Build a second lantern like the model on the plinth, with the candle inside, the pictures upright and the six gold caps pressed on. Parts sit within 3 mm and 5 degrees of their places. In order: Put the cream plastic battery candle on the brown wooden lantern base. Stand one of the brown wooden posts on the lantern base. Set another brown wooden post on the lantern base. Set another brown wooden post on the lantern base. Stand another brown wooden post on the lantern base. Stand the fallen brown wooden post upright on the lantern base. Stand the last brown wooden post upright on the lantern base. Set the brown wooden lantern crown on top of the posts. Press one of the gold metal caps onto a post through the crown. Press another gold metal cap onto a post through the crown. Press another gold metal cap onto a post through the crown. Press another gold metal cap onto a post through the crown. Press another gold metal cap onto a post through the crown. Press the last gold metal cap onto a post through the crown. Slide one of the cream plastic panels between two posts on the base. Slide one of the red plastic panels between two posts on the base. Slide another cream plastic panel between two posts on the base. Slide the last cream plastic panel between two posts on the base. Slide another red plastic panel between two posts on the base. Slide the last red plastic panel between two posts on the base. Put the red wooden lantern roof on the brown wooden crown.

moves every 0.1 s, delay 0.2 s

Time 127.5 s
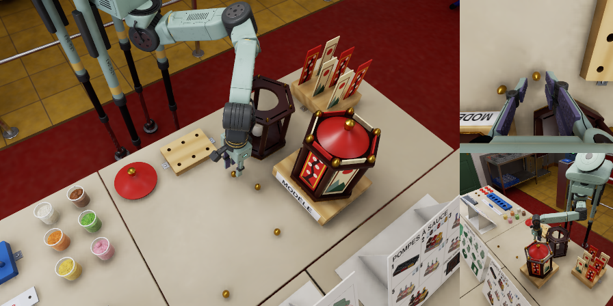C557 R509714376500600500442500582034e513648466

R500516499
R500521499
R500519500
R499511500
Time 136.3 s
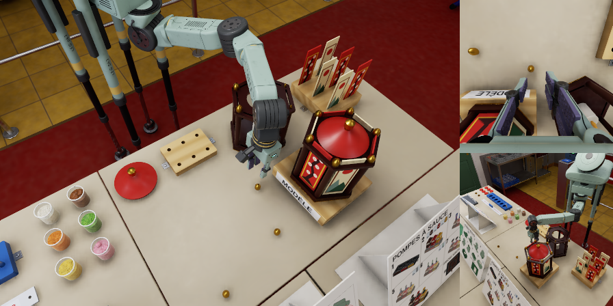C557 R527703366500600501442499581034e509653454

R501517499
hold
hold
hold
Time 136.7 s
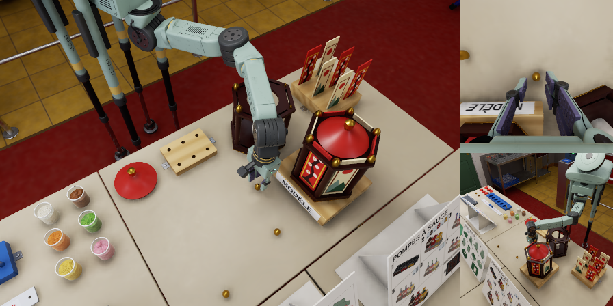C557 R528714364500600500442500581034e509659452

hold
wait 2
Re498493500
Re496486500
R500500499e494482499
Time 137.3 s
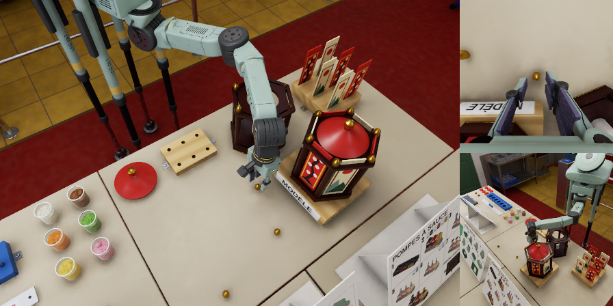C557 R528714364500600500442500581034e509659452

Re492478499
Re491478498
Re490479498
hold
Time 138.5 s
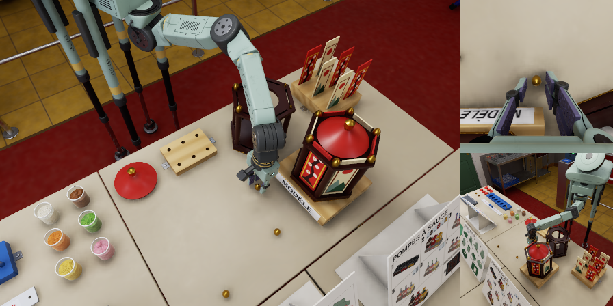C557 R528721364500600500442500581034e505649451

hold
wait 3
R500500500500500500466
hold
hold
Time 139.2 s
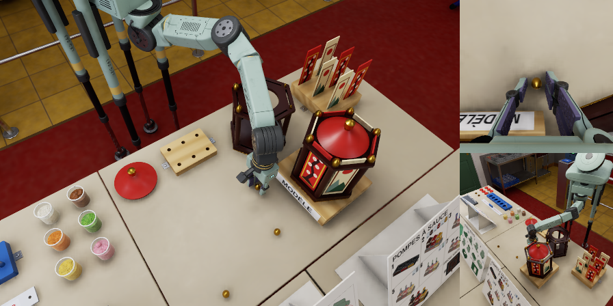C557 R528723364500600500442500581034e506650451

hold
hold
hold
hold
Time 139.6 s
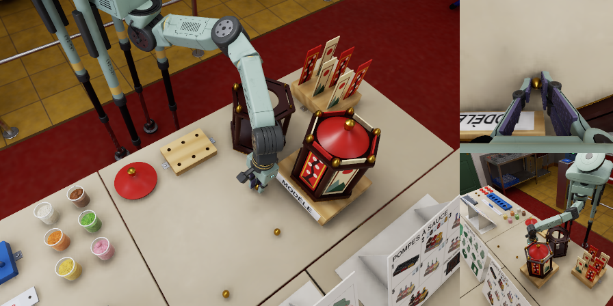C557 R528723364500600500442500581017e506650451

hold
R500494500
R500482500
R501468502
R502455505
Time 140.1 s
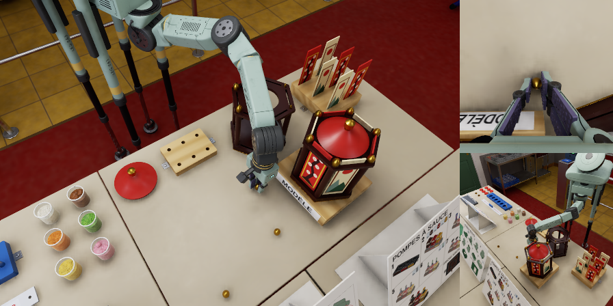C557 R528722364500600500442500581017e506650451

R504448510e501489511
R505446516e504490515
R507450520e503488516
R507450520e500487514
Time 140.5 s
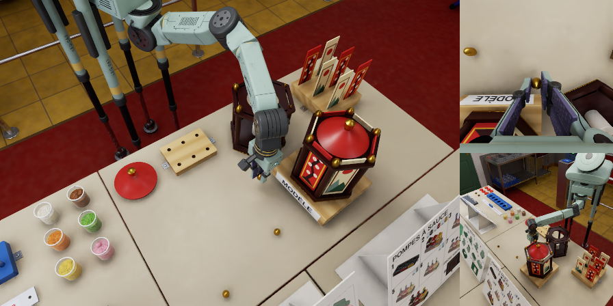C557 R529705366500600500442501582017e505644453

R507449521e499486513
R507450522
R508453525
R509456530
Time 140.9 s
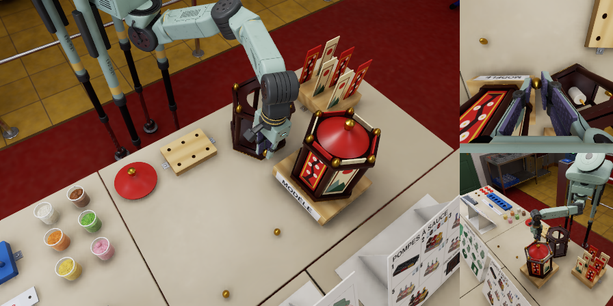C557 R532684374500600499442501581017e505638460

R512465537e503487526
R514475543e508493535
R516486549e510496543
R517494552
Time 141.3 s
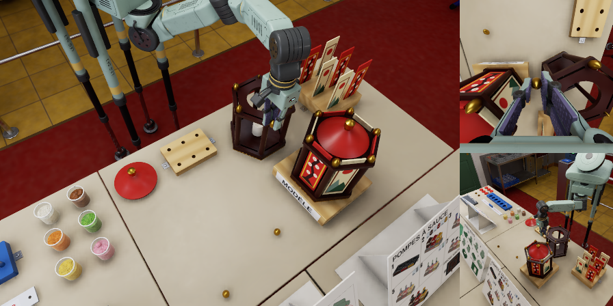C557 R535666386501600500442501581017e505631468

R518499554e510503548
R517501552e510509545
R517503551e507509544
R517505550
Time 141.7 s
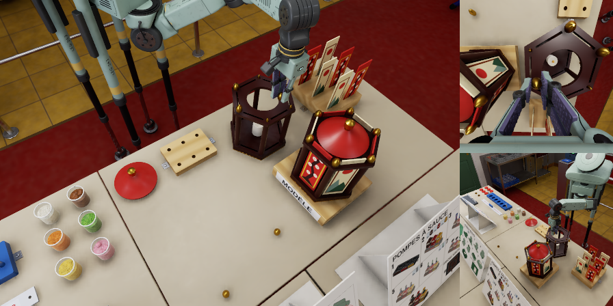C557 R542662408501600500442501581017e509630487

R513510540
R507518522
R503519507
R501511501
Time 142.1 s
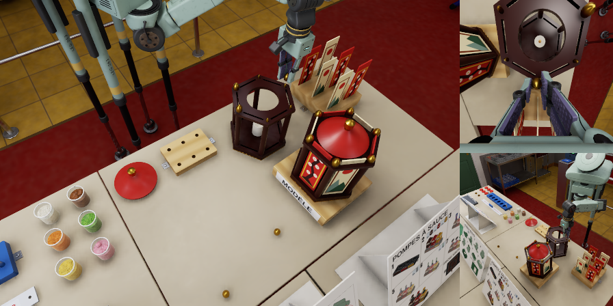C557 R549664427500600500442501581017e511633504

R500503500
hold
hold
hold
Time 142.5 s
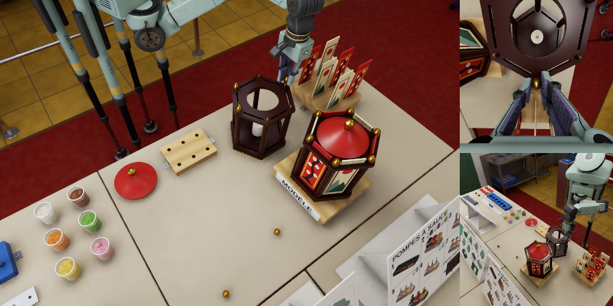C557 R549669429500600500442500581017e512635507

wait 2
R499505500
R499510500
R500513500
R500513499
R500512500
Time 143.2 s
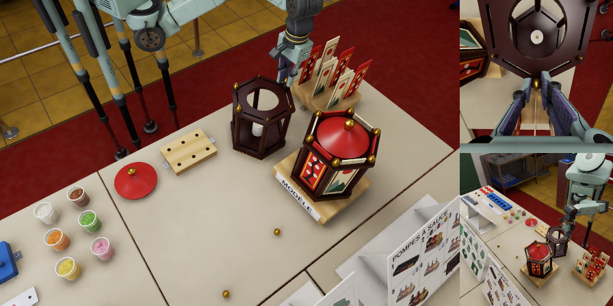C557 R549671429500600500442500581017e512636507

R500510500
R501510500
R501509500500499500500
R501503500
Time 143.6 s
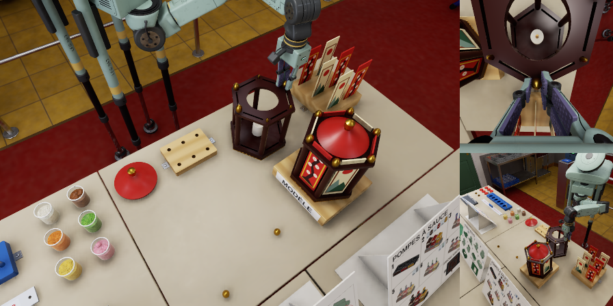C557 R549674429501600500442500581017e513637508

R501497500
R501496500
R500496500
hold
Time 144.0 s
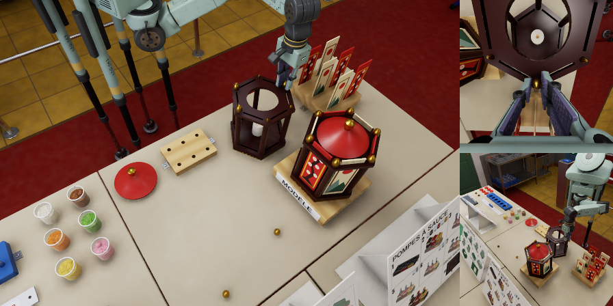C557 R549674429500600500441500581017e513637508

hold
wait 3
R500501500
R500502500
R501502500
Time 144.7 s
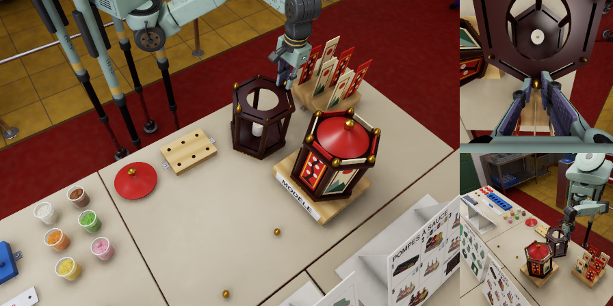C557 R549673429501600500441500581017e513637508

hold
R500500500
hold
hold
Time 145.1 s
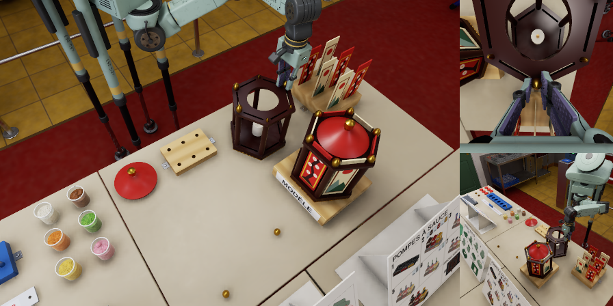C557 R549674429500600500441500581017e513637508

R500500500500500500517
hold
hold
hold
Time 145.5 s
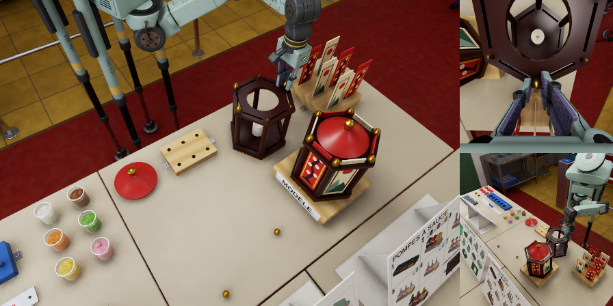C557 R549674429500600500441500581017e513637508

hold
hold
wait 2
R500488500
R499477502
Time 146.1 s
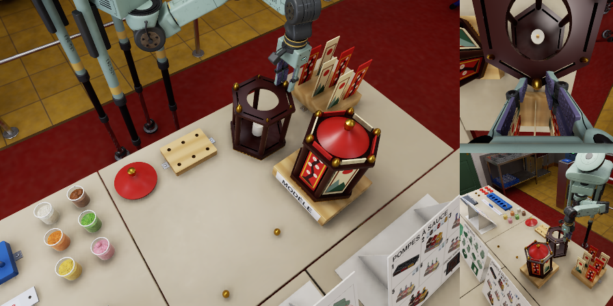C557 R549674429500600500441500581034e513637508

R491473512
R483479524
R476491536
R471503542
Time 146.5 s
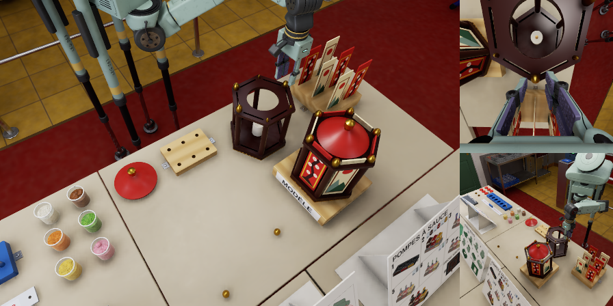C557 R548667431500600500441500581034e511634508

R468513543
R467519539e483507548
R468528529e486510539
R469538519e491514531
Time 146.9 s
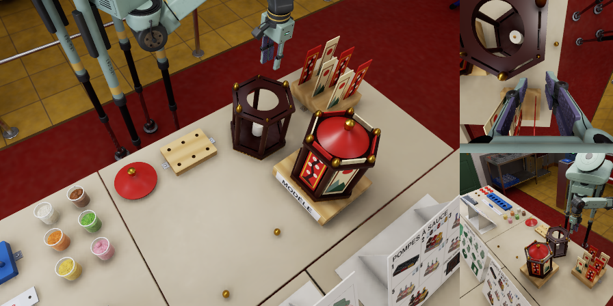C557 R536667447501600500441501581034e505634527

R472545507e498517521
R474550498e503517511
R477550493e506517504
R479549491e507516501
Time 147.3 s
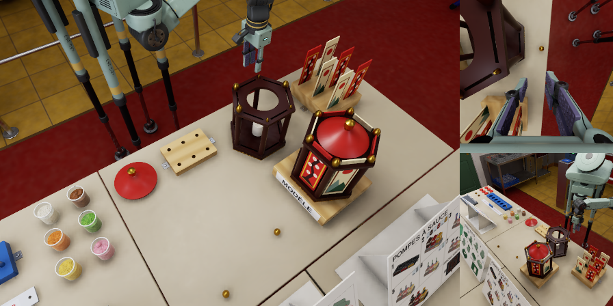C557 R524681455501600500441501581034e501639541

R481547491e508516499
R482546492e509516497
R489538496e507514499
R495529498e505511500
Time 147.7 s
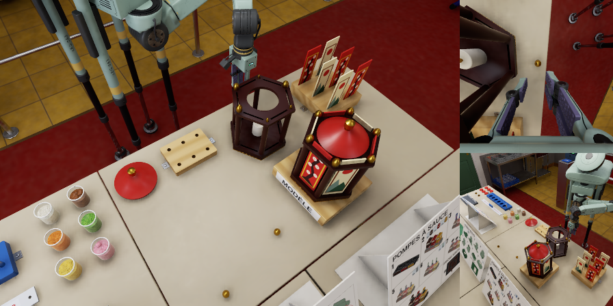C557 R515702452501600500441500581034e504645541

R499516500e502507501
Re500503501
R500500500
hold
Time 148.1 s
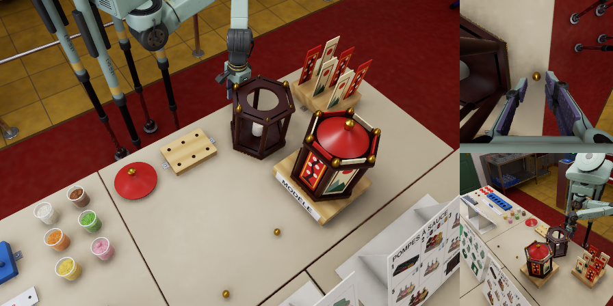C557 R512714451500600500441500581034e506650541

R500500500
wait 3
R500508500
R501516500
R501521500
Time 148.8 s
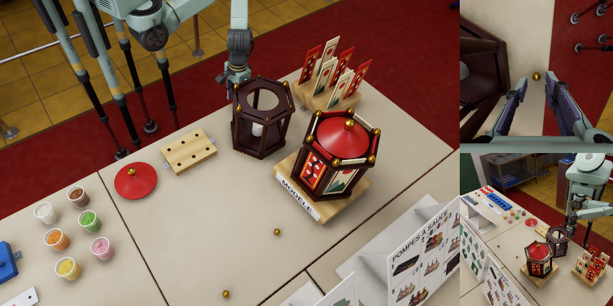C557 R512714451500600500441500581034e506650541

R500519500
R499512500
hold
R500500500
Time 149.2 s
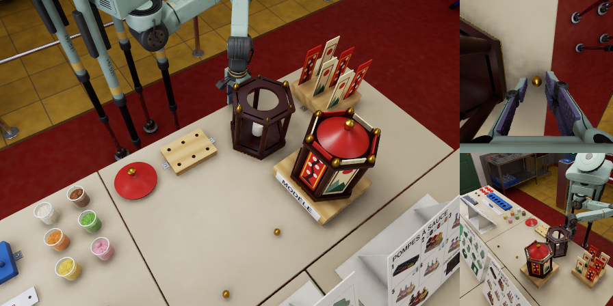C557 R512722451500600500441500581034e507653541

hold
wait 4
R500500500500500501466
hold
hold
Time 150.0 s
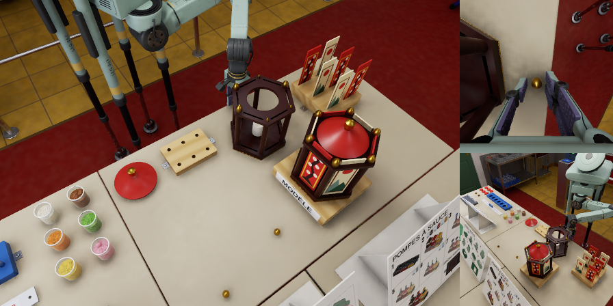C557 R512722451500600500441500581034e507654541

hold
hold
hold
R500495500
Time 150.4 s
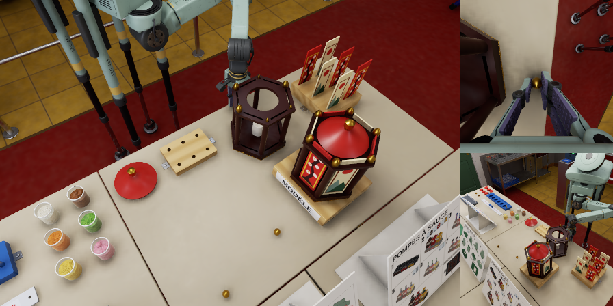C557 R512722451500600500441500581017e508654541

R500485500
R501471500
R501459499
R502452498500500500500
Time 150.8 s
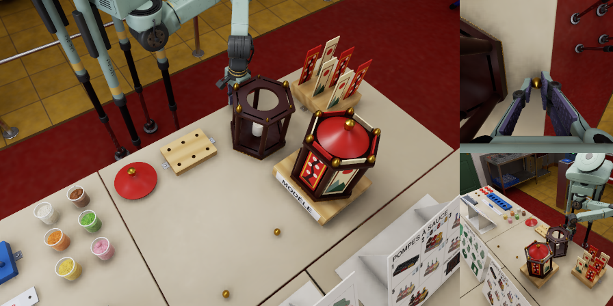C557 R512718451500600500441500581017e507653541

R503449497
R504449497
R505448496500500500500
R506450496
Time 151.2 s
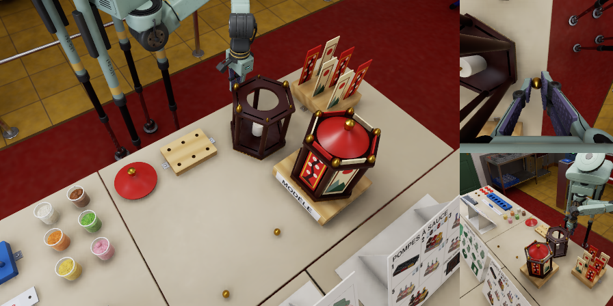C557 R513698450500600499441500581017e504645540

R507449495
R510451492e496477484
R516454488
R524463483
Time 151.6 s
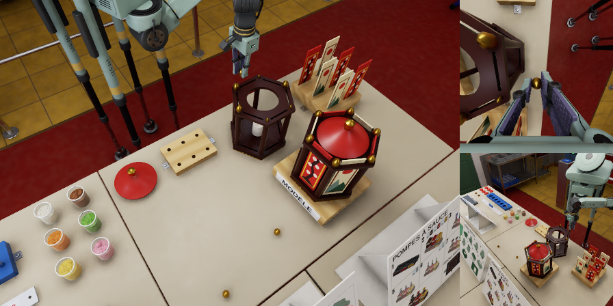C557 R516677448500600499441501581017e502637537

R532479478
R529495479500499499500
R517511487
R506516495
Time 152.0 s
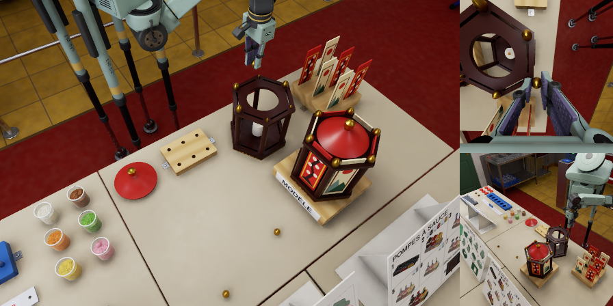C557 R526664441499600500441500581017e504630526

R502511500
hold
hold
hold
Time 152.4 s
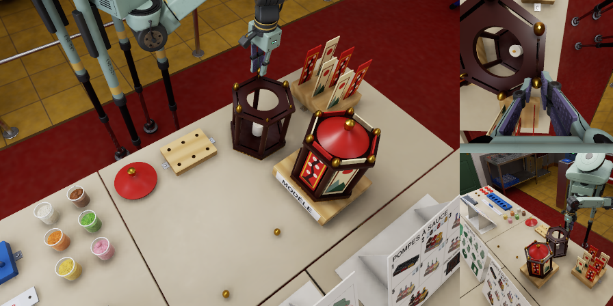C557 R529669439501600499441501580017e506632523

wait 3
R500505500
R500511500
R500514500
R500514500
R500513500
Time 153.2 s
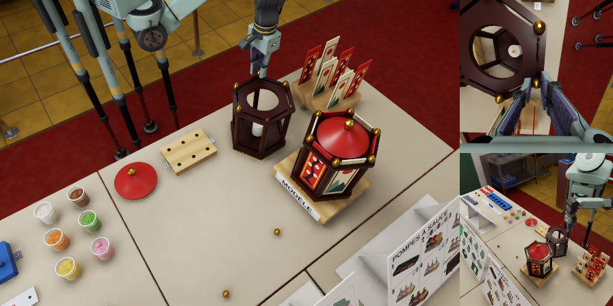C557 R529671439501600500441501580017e506633523

R500512500
R501513500
R501510500
R501501500
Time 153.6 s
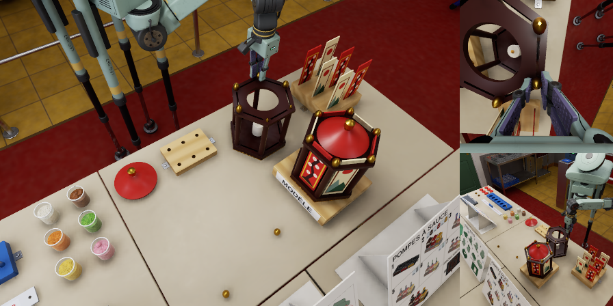C557 R529674439501600499441502580017e507635524

R500495500
R500493500
hold
hold
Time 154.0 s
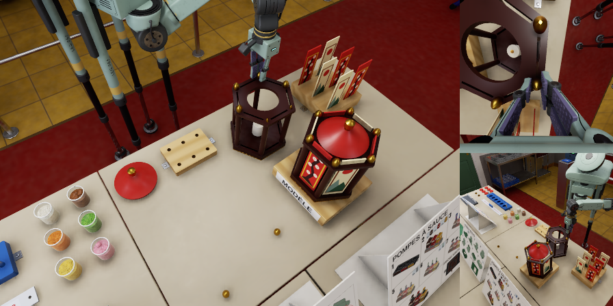C557 R529674439501600499441501580017e507635524

hold
hold
hold
hold
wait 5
